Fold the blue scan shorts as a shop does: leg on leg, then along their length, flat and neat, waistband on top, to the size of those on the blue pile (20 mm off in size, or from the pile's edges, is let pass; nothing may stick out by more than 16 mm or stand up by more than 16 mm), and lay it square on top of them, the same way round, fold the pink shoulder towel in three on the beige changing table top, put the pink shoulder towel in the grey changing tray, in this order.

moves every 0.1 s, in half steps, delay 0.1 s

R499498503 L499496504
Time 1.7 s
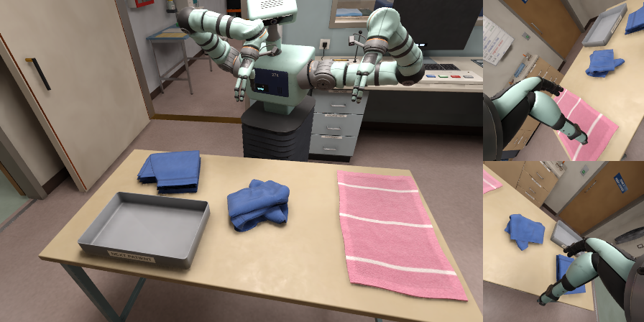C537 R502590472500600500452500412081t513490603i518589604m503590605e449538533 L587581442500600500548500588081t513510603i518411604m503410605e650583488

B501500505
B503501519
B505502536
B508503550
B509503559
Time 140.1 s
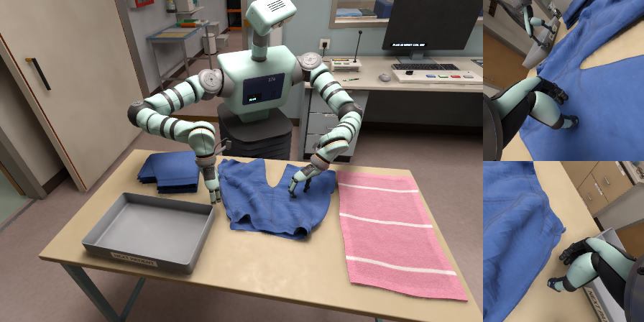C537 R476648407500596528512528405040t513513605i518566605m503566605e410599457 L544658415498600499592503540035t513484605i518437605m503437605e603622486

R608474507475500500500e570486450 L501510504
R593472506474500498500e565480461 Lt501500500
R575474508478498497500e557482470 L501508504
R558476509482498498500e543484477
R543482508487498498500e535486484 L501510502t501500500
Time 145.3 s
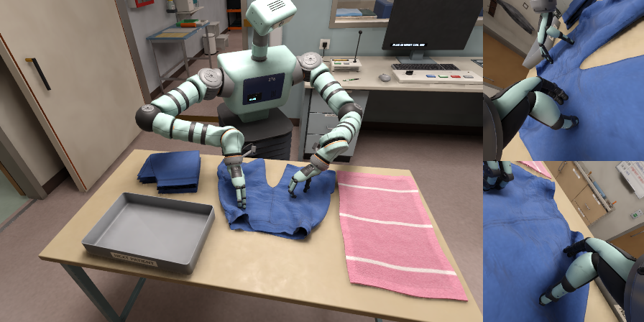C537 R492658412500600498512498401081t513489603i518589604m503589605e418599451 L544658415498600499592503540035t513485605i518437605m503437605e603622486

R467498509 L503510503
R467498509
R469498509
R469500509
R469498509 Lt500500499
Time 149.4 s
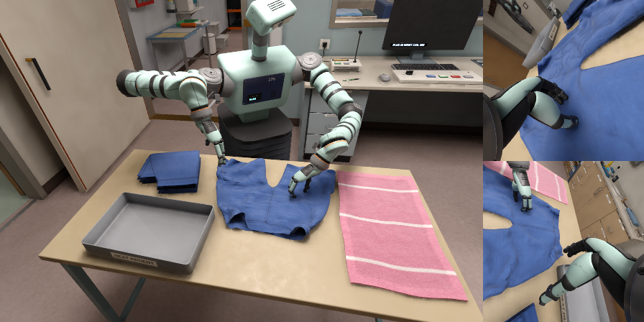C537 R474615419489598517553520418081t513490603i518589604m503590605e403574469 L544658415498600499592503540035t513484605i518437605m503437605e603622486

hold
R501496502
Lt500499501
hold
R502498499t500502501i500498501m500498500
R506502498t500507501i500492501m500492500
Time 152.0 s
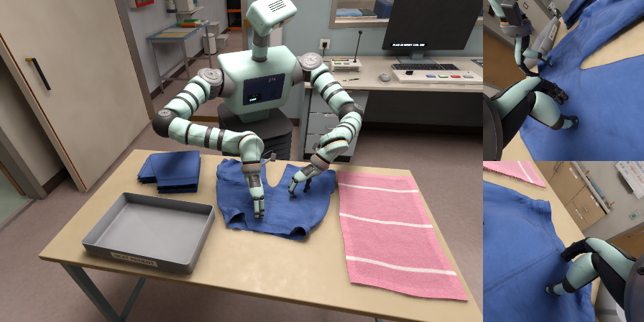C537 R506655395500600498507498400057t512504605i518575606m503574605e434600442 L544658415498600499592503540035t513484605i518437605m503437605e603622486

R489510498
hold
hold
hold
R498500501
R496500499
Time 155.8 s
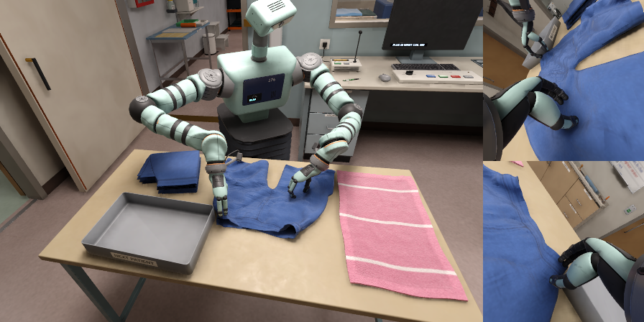C537 R480650394500600497507497400028t513519605i517560605m504559605e414592454 L544658415497600499592503540035t513484604i518437605m503437605e603622485

R512468504501480502500t500490500i500511500m500512500
R512476504501472502500t500486500i500514500m500515500
R512480504502468499500
R510482505502466499500
R510482505500466500500
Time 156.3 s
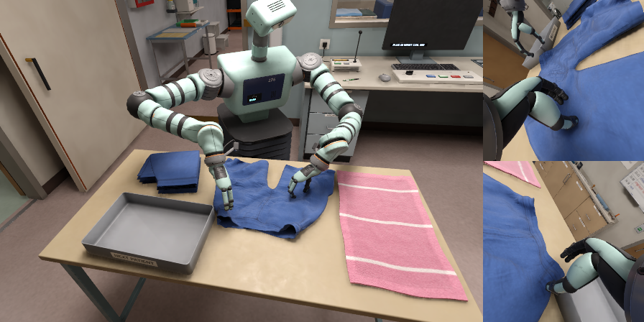C537 R483643395500600498530498405055t513506605i518573606m503573605e412588455 L544658415497600498592503540035t513484604i518437605m503437605e603622485

R513484506500466500500
R513486506503466501500
R513486506503466501500
R513486506500464500500 Lt501503501
R510490505500464500500
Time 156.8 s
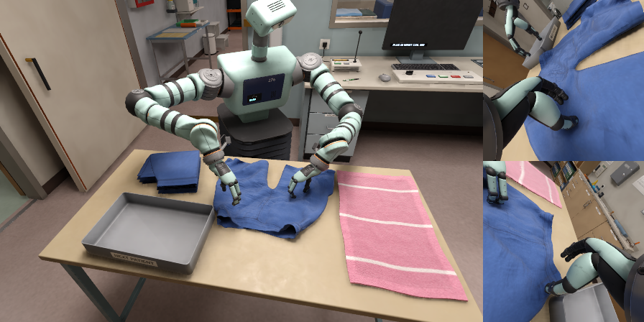C537 R486639396500600499559499420057t513504605i518574605m503574605e411587456 L544658415497600498592503540035t513484604i518437605m503437605e603622486

R511492507502466499500
R513494506502468499500
R513494506501472502500
R510496505501476502500
R508496504500482500500e508500493
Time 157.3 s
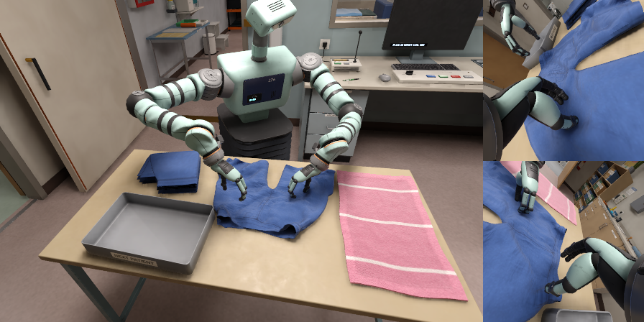C537 R488638397500600500581500441057t513504605i518574605m503574605e412588456 L544658415497600498592503540035t513484604i518437605m503437605e603622486

R503498503500488500500
R503498503500492500500 Lt500503501
hold
hold
hold
R501498502500498500500
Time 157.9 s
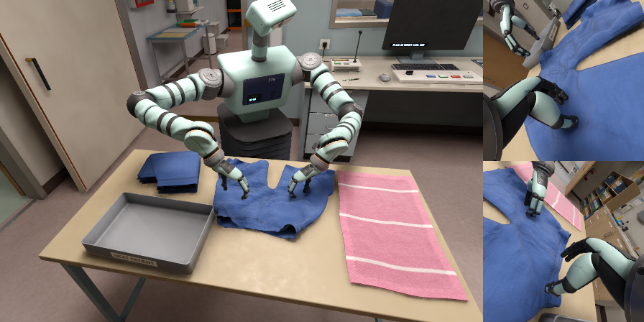C537 R489638398500600500586500448057t513504605i518574605m503574605e412588455 L544658415497600498592503540035t513484605i518437605m503437605e603622486

R501500504500494500500
R503502503500490500500
R503504503500486500500 Lt501504500
R504510505500478500500
R505516507500474500500
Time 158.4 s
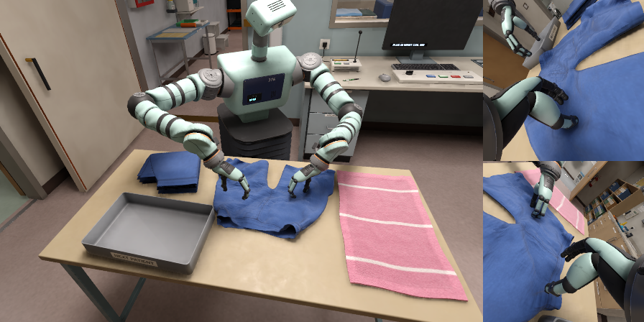C537 R489639398500600500590500457057t513504605i518574605m503574605e413589455 L544658415497600498592503540035t513484605i518437605m503437605e603622486

R505522507499470498500
R503528508499468498500
R504532505499466498500
R501536504500468500500
R501536504500474500500 L505510502
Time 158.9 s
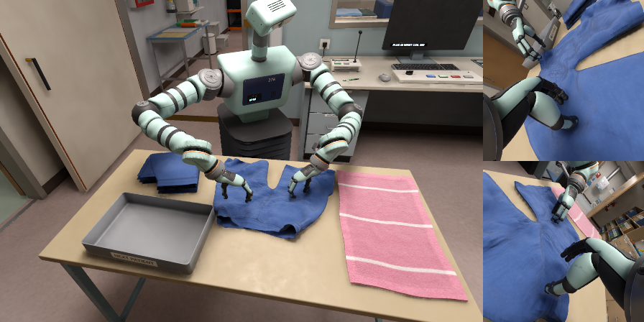C537 R490647400502600500599498486057t513504605i518574605m503574605e415596453 L544658415497600498592503540035t513484604i518437605m503437605e603622486

R503536503500480500500
R501532502500490500500
R501526502 Lt500504501
R503520501
R503512501
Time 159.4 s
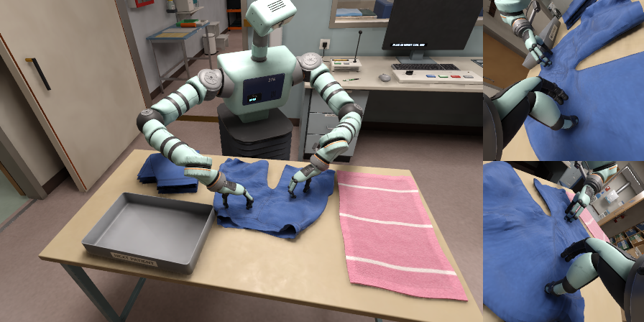C537 R490657400502600501600498498057t513504605i518574605m503574605e417603451 L544658415497600498592503540035t513484604i518437605m503437605e603622486

hold
hold
R500498500
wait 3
R503502501
R503508501
R503512501 Lt500505500
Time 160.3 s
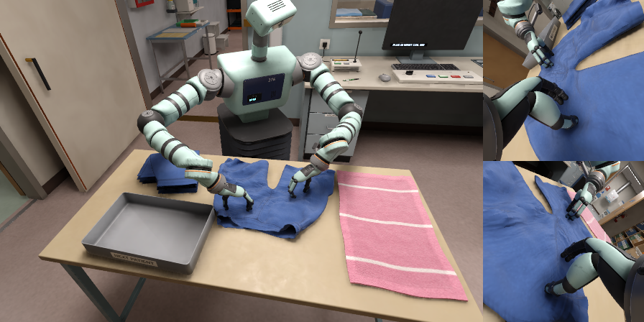C537 R490658400502600500600498498057t513504605i518574605m503574605e418604451 L544658415497600498592503540035t513484604i518437605m503437605e603622486

R501516502
L503512501
R500512500
hold
R501514502t500502500 L504512501
Rt500502500 Lt502505501
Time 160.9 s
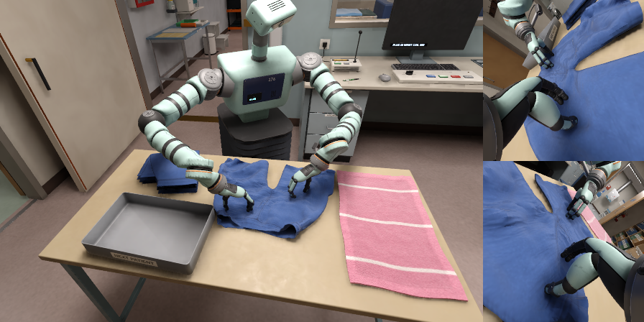C537 R490658400501600500600499497058t512503604i518574605m503574605e418604451 L544658416497600498592503540034t512484604i518437605m503437605e603622486

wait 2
Rm500500501 L502500499t502512501i500493500m500493500
Rt501503501i501501500 Lt503520500i500486500m500486500
L503488501t503527498i500482500m500482500
R499512503 L505474502t502530494i500483500m500483500
Rt500504501 L503462501t500519495i500487499m500486500
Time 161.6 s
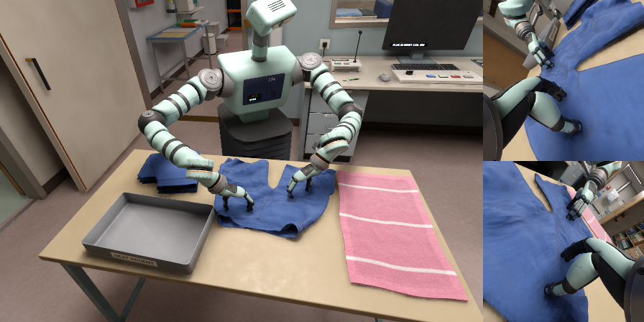C537 R490658400502600500600498497058t513503604i518574605m504574605e418604451 L544657416497600499592503540062t514499605i518424606m503425605e604622485

L498458501t498504500
R499512503 L494466502500504500500t498495502i500497499
Rt500504500m500501500 L487476506500510500500
L476482510500512500500
Rt500504500i500500499 L463484515500512500500
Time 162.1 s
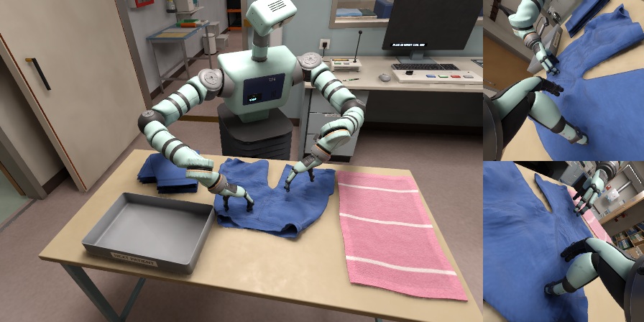C537 R490658400501600500600499497058t513504605i518574605m503574605e418604451 L543649416497600498593504536081t513511603i518411604m503411605e604617484

Rt500505500 L452486519502512499500
L443488524502514499500
Ri499500500 L437488526500514500500
L435490527500512500500
R501514502 L435492527500512500500
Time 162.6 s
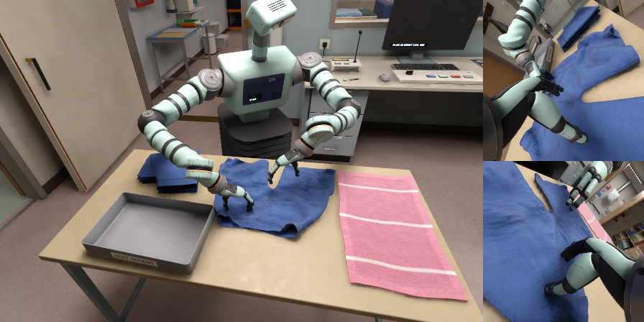C537 R490658400501600500600499497058t513504604i518575605m504575605e418604451 L529645422497600499597503525081t513511603i518411604m503411605e598616481

L435492525500512500500
Ri500500501 L438494522500512500500
L441498518500512500500
L446500515501512502500
Rt500505500i500499500 L447504512501512502500
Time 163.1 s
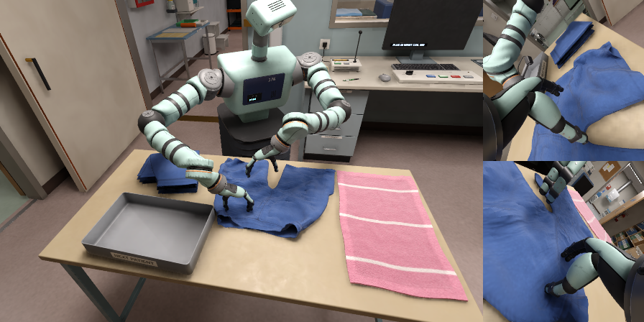C537 R490658400501600500600499497058t513504604i517575605m504575605e418604451 L511644428498600499599502513081t513511603i518411604m503411605e587614477

L448508508500510500500
Rt500506501m500500501 L449512505500510500500
Ri501499500 L453514504500510500500
L456514502500508500500
L464514500500506500500
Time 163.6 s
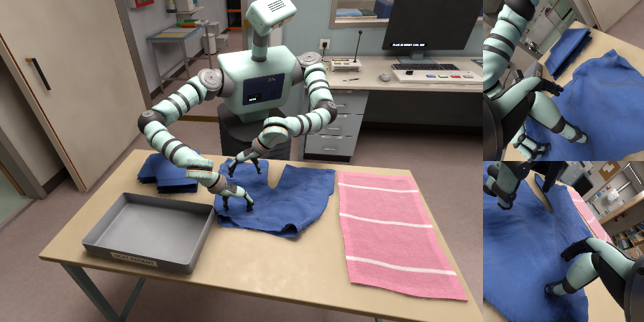C537 R490658400502600500600498497058t513504605i518574605m504575605e418604451 L496647430498600500600502503081t513511603i518411604m503411605e573614476

R501512502m499499501 L472510499498504501500
L481506500498504501500
L489504500e489492500
Rt500506500i499500500
hold
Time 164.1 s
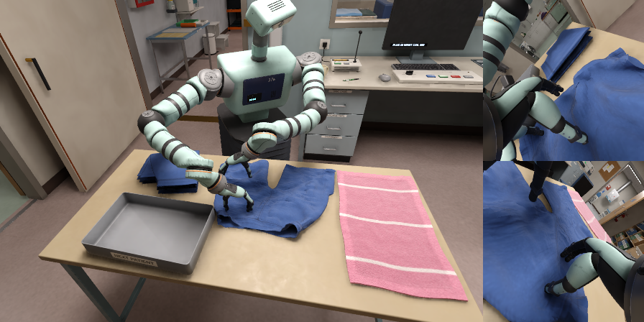C537 R490658400502600500600498497057t513504605i518574605m503574606e418604451 L489650430498600500600502498081t513511603i518411604m503411605e566613476

Rm500499500
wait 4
L502498499
Rt501505500m500500499
L500498500
hold
hold
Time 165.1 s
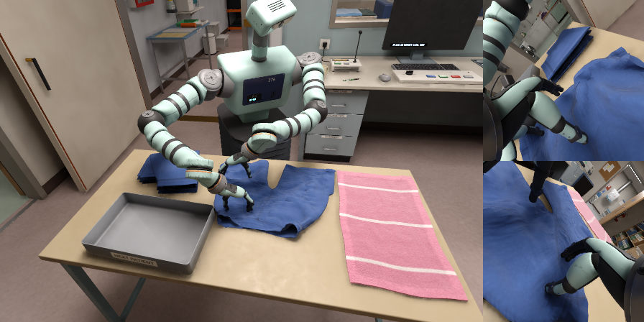C537 R490658400501600500600499497057t513505604i518574605m503575605e418604451 L489650430498600500600502498081t513511603i518411604m503411605e566613476

Ri501500500
Rm500499501
Rt500504500
hold
hold
hold
Ri499500500
hold
hold
hold
Rt500504501
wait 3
L500502500
L501508497e496496499
L501516496e496492499
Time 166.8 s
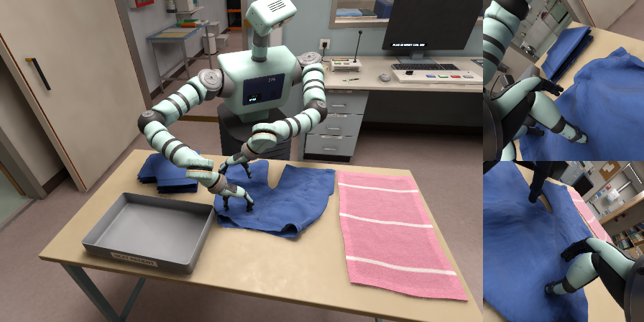C537 R490658400501600500600499497057t513505605i517574605m503574605e418604451 L489650430498600500600502498081t513511603i518411604m503411605e565613476

L500522494e491492499
Ri501500500 L499526492e487494500
L499524492e485494501
L500516494e487494500
Rt500504500 L501510497e491496499
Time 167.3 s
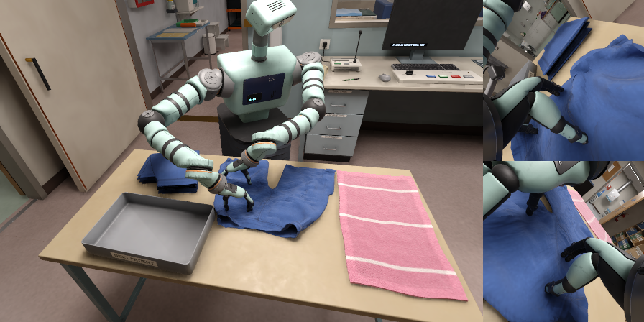C537 R490658400501600500600499497057t513505605i518574605m503574605e418604451 L488657427498600500600502498081t513511603i518411604m503411605e563611476

L502504499
Rm501500500
Ri499500500
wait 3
Rm500499501
hold
hold
Rt499503500 L501498504
Rm499500500 L500498506
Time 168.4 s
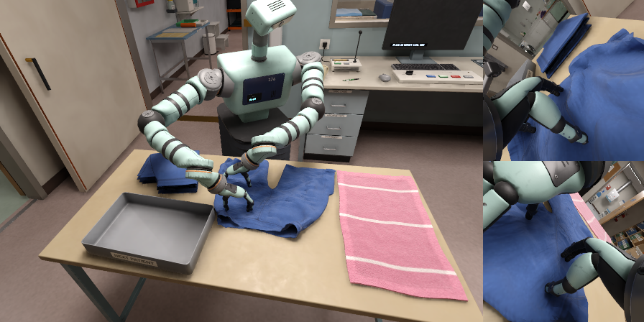C537 R490658400502600500600498497057t513505604i517574605m504574605e418604451 L488658427498600500600502498081t513511603i518411604m503411605e563610476

L501498510e509492497
L501498516e515490495
Ri501500500 L500498525e520496497
L502498529e523500498
L501498534e523502498
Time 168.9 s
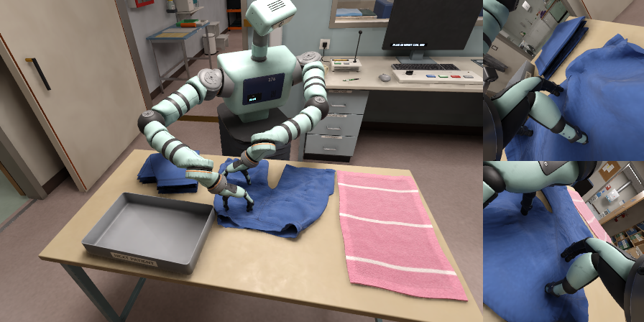C537 R490658400502600500600498497057t513504604i517574605m503574605e418604451 L488658431498600500600502498081t513511603i518411604m503411605e567609475

L499498534e521502499
R501512502 L502498535e520502497
Rt500503501 L502498535e518500498
L501498534
L500498536502502499500
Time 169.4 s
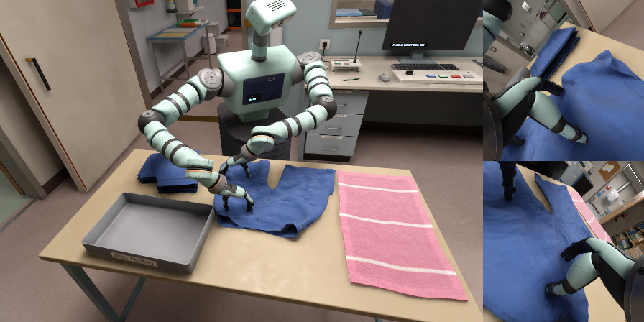C537 R490658400502600500600498497057t513504604i518574605m503574605e418604451 L488658440498600499600502498081t513511603i518411604m503411605e574609475

Ri499500500m500500501 L502498535
L502498535
L502500535
Rt499503500 L502498535
L502498535
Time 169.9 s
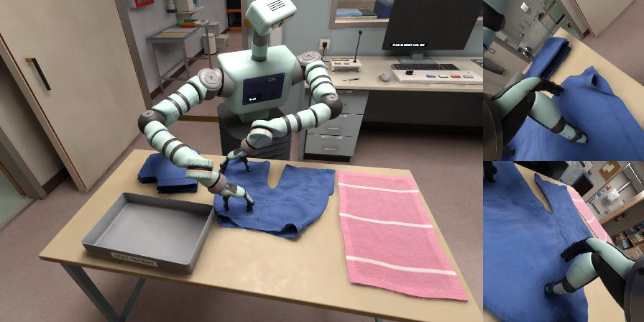C537 R490658400501600500600499497057t513504605i517574605m503574606e418604451 L488658450498600500600502498081t513511603i518411604m503411605e579608475

Rm501500500 L501498534
L501498534
Rm501501500 L504498535
L504498535
Ri501500500 L504498535e511508500
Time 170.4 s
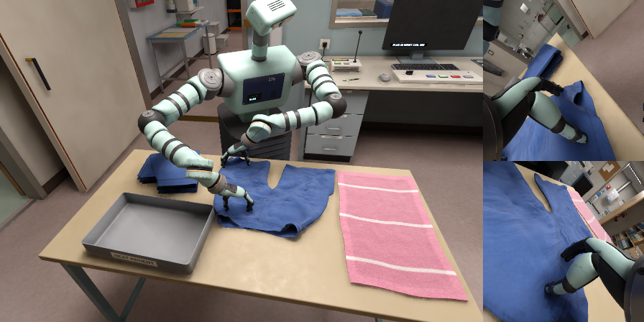C537 R490658400502600500600498497057t513504605i517574605m504574605e418604451 L488658459498600500600502498081t513511603i518411604m503411605e582607475

L504498535
Rm499500500 L504498535
L503498533
L502498531
L502498525
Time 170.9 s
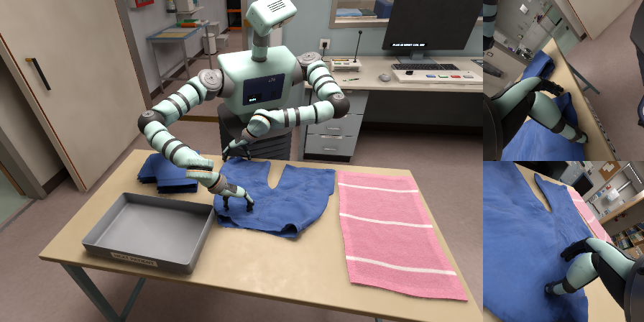C537 R490658400501600500600499497057t513504605i518574605m504574605e418604451 L489658469498600500600502498081t513511603i518411604m503411605e585607475

L502498518
L502498512
L503498508
Ri499500500
hold
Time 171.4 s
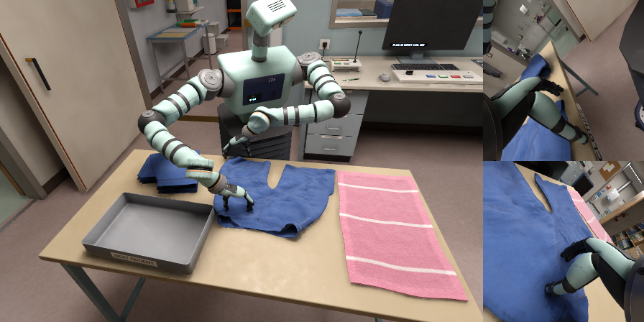C537 R490658400501600500600499497057t513504605i518574605m503574605e418604451 L489658473498600500600502498081t513511603i518411604m503411605e585607475

hold
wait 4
Rm501500500 L501492502t499492502i500502501m500502500
Ri501500500 L503484501t499486502i500507501m500508500
Rt499503500 L504472501t500483501i500511501m500512500
L505458502t500487500i500512500m500512500
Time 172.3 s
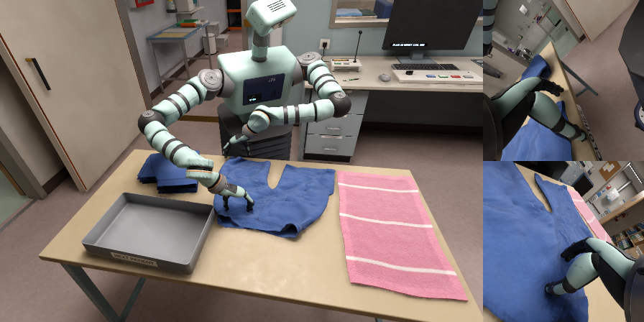C537 R490658400501600500600499497057t513504605i517574605m504574605e418604451 L489657474498600500600502498079t513505604i518414605m503413605e586606475

Rm500500501 L510446503t500490500i500511500m500512500
L513440502500498500500i500510500m500511500
L520440497499496498500t500486499m500504500
L528442490501494496500t500499500i500501500m500501500
L540444482502492495500t500496500i500503500m500502500
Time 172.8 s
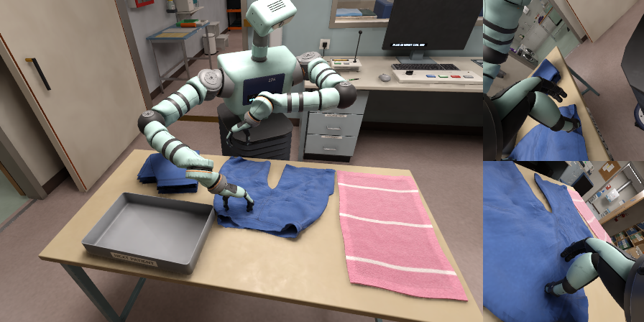C537 R490658400502600500600498497057t513504604i518574605m504574605e418604451 L493643474499600500600501499045t513488605i518431606m503430605e589595474

Ri499501500m499501500 L551448476502490495500t500505500i500501500
L561452468500490494500
L569456466500492494500
L574458462500492494500
L575464461502490493500
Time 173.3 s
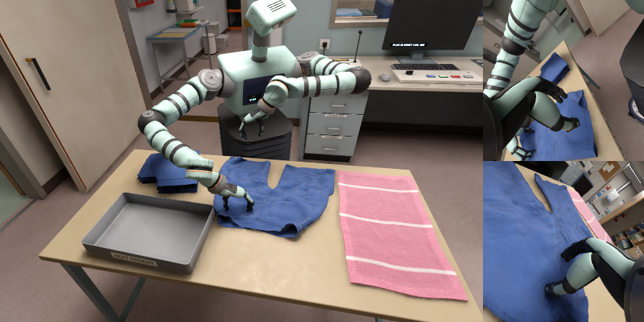C537 R490658400502600500600498497058t513504604i517575605m503575605e418604451 L508629466504600500600496508044t512489604i518432606m503432605e601584479

L574468462502490493500
Ri501500500m500500501 L572472462500492494500
L570478465500492494500
L569480466502492493500
Rt499504500 L569480466502494493500
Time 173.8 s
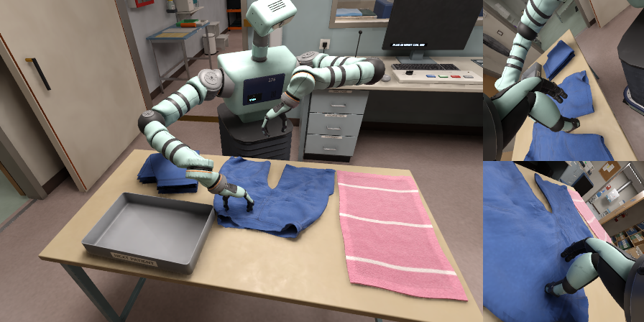C537 R490658400502600500600498497058t513504604i518574605m503574605e418604451 L528621456509600501598491516044t512489604i518432606m503432605e614579486

L567484468502494493500
L565488469502494493500
L562490470500494494500
L551492476501496496500
Rt499504501 L538496482501496496500
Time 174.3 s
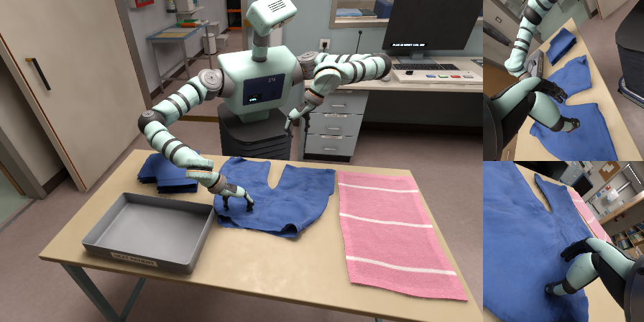C537 R490658400502600500600498497058t513504604i518574605m503574605e418604451 L547617447514599503596485522044t512489604i518432606m503432605e621577492

Rm500501500 L525498487
L514498491
Ri499499500m501501500 L507498495
hold
hold
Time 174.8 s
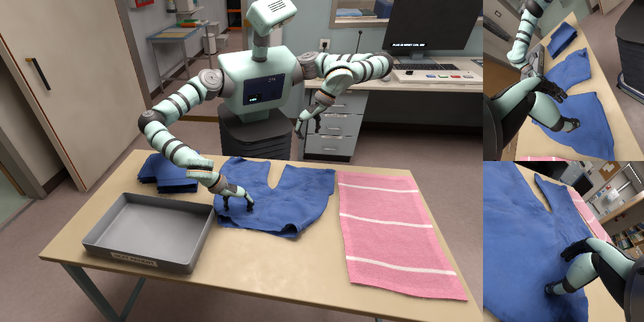C537 R490658400501600500600499497057t513504605i518574605m503574605e418604451 L554616444516599504596483524044t512489604i518432606m503432605e623577493

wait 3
Ri500500501 L497498499
Rm500500501
hold
Ri501500500
hold
R499512503t499504500 Lt500497500i500503500m500503500
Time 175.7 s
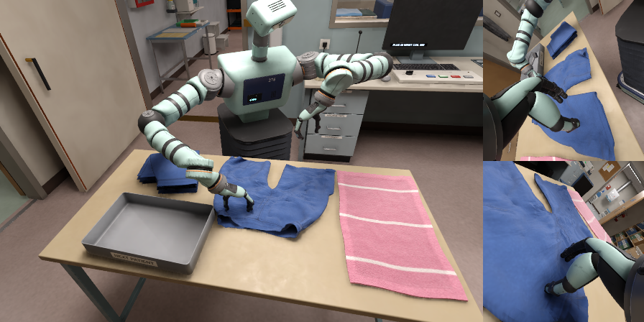C537 R490658400502600500600498497057t513504605i518574606m504574606e418604451 L553616444516599504596483523044t512489604i518432606m503432605e623577493

R499506503i500501499m499501500 L502500499t500495500i500505500m500505500
R498498501 L506502498500504500500i500505500m500505500
R501484502 L512506498500508500500t500496500i500505500m500505500
R501464502 L518508498501510502500t500496500
R501448504t500499499 L525510498499514504500t501491499i500507499m500504499
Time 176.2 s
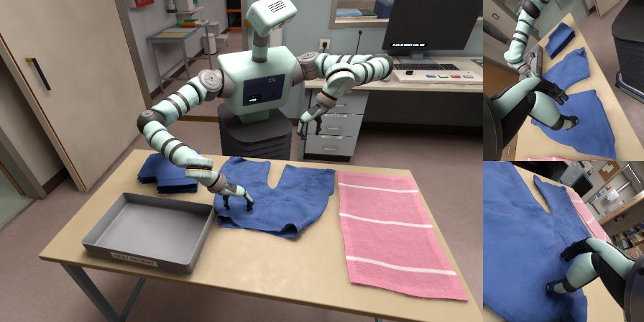C537 R490656400502600501600498497055t512507605i518575605m503575606e417604451 L555618443516599504597483520033t513484604i518438606m503438605e623578493

R502442506t501497499m501499499 L528514496498518505500t500499500i500501500m500501500
R503446503500504500500t501497500m501499500 L528516495499518504500t500494499i500505499m500503499
R508452499500508500500 L527516493499516504500t500502500i500498500m500499500
R524460496500514500500 L523514492499514504500
R542464494501518502500 L521514495501514504500t500503501
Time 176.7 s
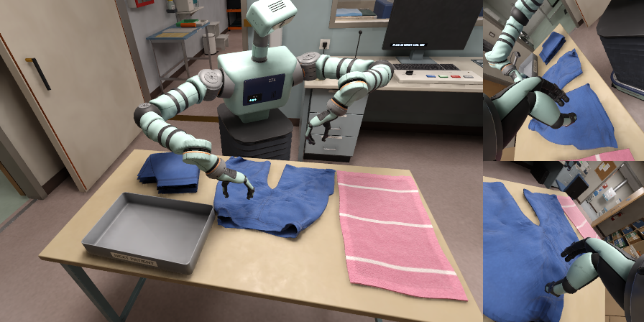C537 R491643399502600500600498493057t513505604i518575605m504574605e416597451 L562622441512599501599488504025t513479604i518442605m503441605e626584495

R558466490501518502500 L520512497501512504500
R570468488500518500500 L520512497499512504500
R578472488500520500500 L520510495499512504500
R584476486498518501500e565488467 L518510496499512504500
R581482484498518501500 L518512496499512503500
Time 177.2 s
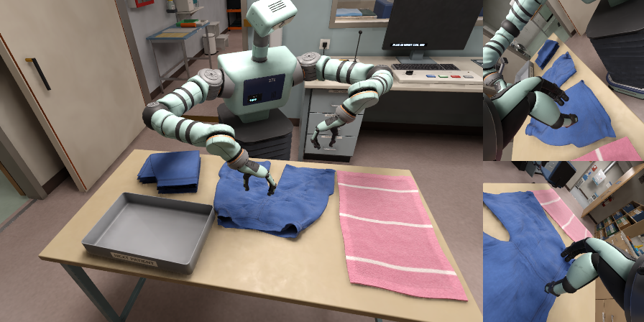C537 R510635396501600501597499475057t513505605i518575605m504574606e427594445 L567626439508600500599492492029t513482605i518440605m503440605e626589495

R576488486498520501500 L516514497501514502500
R569494486497520499500 L518516496501512504500
R565498486499518496500 L518518496502512506500
R566502488499518496500 L517520494500512506500
R563508487497518497500 L517522494500512506500
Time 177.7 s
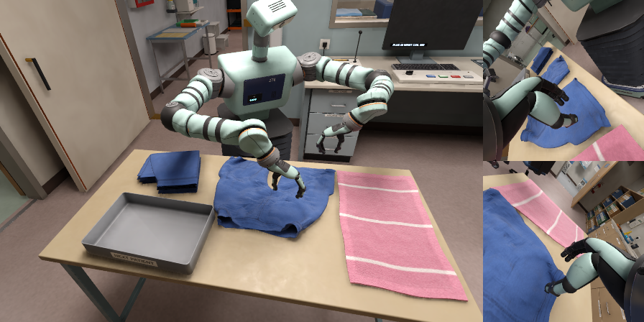C537 R530633391502600500591499458057t513505605i518575605m504574606e443592438 L572631437503600500598497480029t513482605i518440605m503440605e626593494

R559510488496518495500 L518522496501510504500
R555512487496516495500 L514520497501510504500
R543512489497512497500 L510518499501508504500
R532512493497510499500 L508514497501506502500
R522508497497508499500 L506508498
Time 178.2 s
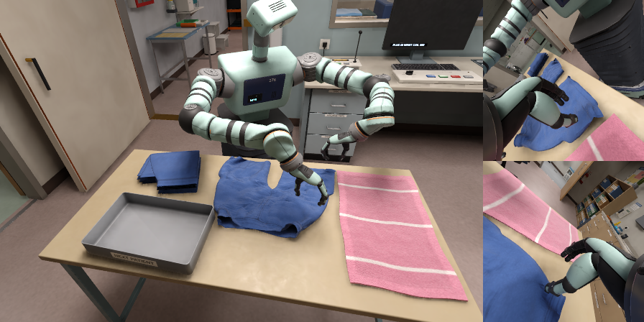C537 R545637387504600498584495445057t513505605i518575605m504574606e458593436 L576637435498600501596502471029t513482605i518440605m503440605e624598493

R513502500 L503504501500502500500
R504500501
hold
hold
hold
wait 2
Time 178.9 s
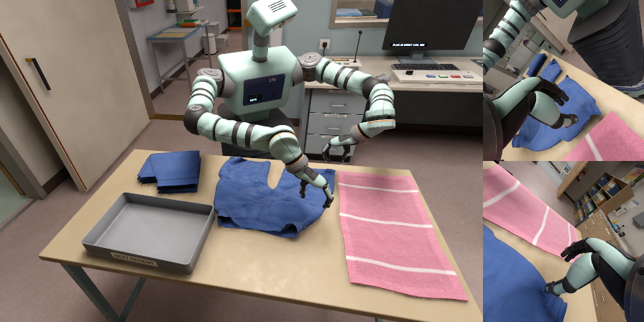C537 R548638386505600497582494443057t513505605i518575605m504574606e461594436 L577639435498600501595502469029t513482605i518440605m503440605e624599492

R496496506 L499496504
hold
hold
hold
hold
hold
L499496503
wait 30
R499500503t500504500i500494500m500496500 L499500503
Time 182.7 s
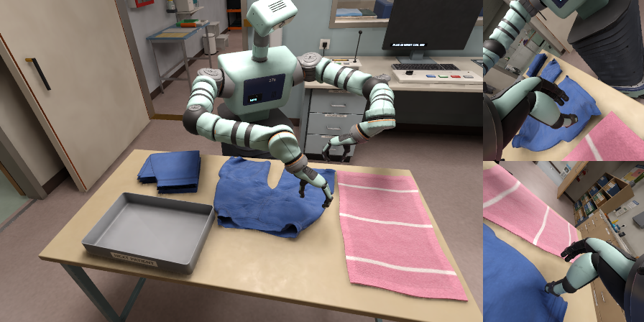C537 R547638387505600497582494443057t513505605i518575605m504574606e461594436 L577638435498600501595502469029t513482605i518440605m503440605e624599493

R501502502500502500500t500509500i500489500m500490500 L499502503
R501508502t500511500i500487500m500488500 L499508503
R501514504500502500500t500503500i500498500m500499499 L499514503498498501500
R503520503t501517497i500489498m500494498 L497518503498496501500
R503524503500504500500t500502500i500497500m500497500 L497522503500496500500
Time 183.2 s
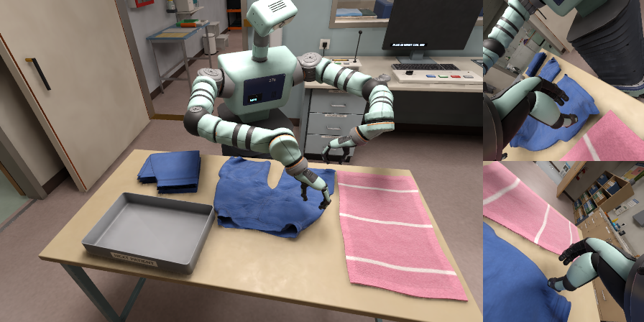C537 R548641387504600497581495442039t513513605i518564605m504565605e461595436 L577642435498600501595502470029t513482605i518440605m503440605e624600493

R503528503i500499500m500498500 L498528505500496500500
R503530503500504500500t501513496i499491498m500494499 L499530503500496500500
R505532502500504500500t500499500i500501500m500499500e515514501 L499530503500496500500
R504532501500504500500i500502501 L497530503498496501500e496514501
R503528503500504500500 L498528505498496501500
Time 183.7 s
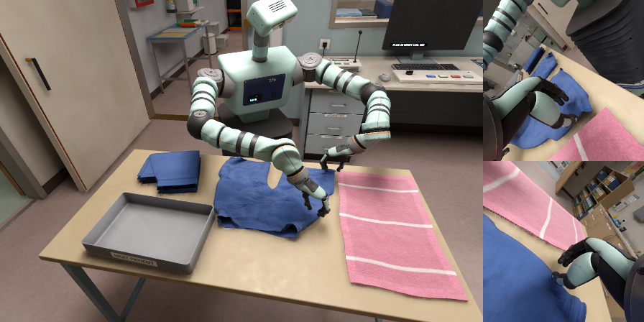C537 R549650386504600497579495439022t513523603i517557604m504560605e463599436 L576650435498600501597502474029t513482605i518440605m503440605e624605494

R503526503 L499524504500496500500
R503522503499502498500 L499520503
R501516502499504498500 L499516503498498501500
R501510504 L497508503
R501502504 L499502503500498500500
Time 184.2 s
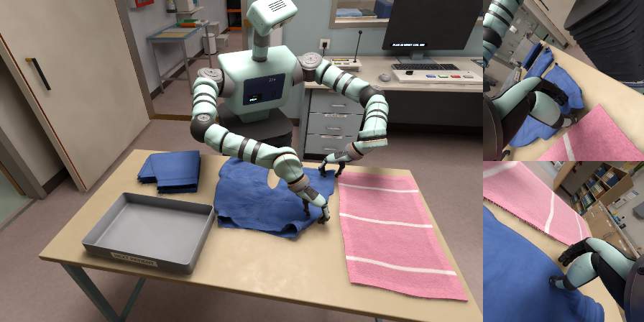C537 R550657386505600497577495437031t513518604i518561606m504561605e465602437 L576657436497600500597503477029t513482605i518440605m503440605e624609495

R499498503 L499500503
hold
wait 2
R499500503 L499498503
R499502503 L499500503
R499502503
